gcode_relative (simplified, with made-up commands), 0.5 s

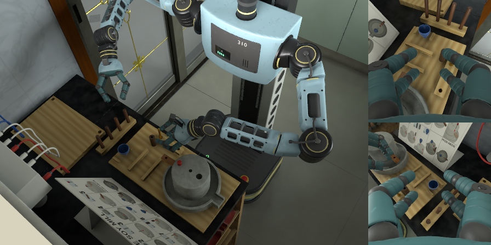R 473 -268 1040, 60 60 -53, 71 -71 0, 41, tips 19 -28 131, 19 29 132, -19 28 131, -19 -28 131. L 466 -58 951, 34 -72 -60, -91 -41 -1, 36, tips 19 26 131, 19 -26 131, -19 -25 131, -19 25 131. Base. Camera 891 457 1996, -41 -39 -83, -61 79 -8

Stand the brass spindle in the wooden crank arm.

T1 G91 G1 X0.0 Y-0.3 Z-0.1 A0.0 B0.0 C0.0 S41.0
T2 G91 G1 X-29.3 Y-60.5 Z-22.8 A1.1 B0.5 C3.3 S36.0
T2 M100 (ring) 0.0 1.0 0.5
